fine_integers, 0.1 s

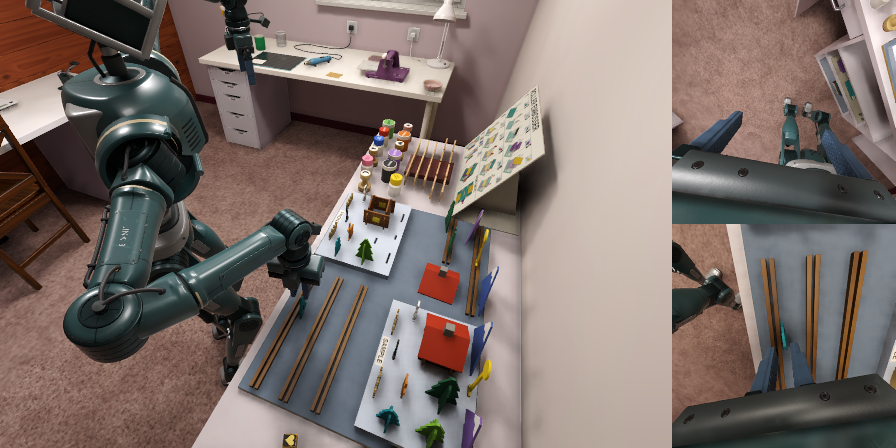R 257 -432 955, 1 0 -100, 81 -59 1, 19. L 338 244 1201, 0 0 -100, 0 -100 0, 110. Base. Camera 161 -849 1601, 29 64 -71, 91 -40 0
25701,-43187,95492,27951,14178,85,1905,33821,24366,120085,-31414,-15,-8,11000,0,0,0

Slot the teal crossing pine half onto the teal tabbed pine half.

25758,-43271,94992,27960,14165,83,1905,33818,24365,120086,-31414,-15,-9,11000,-10,-11,-1
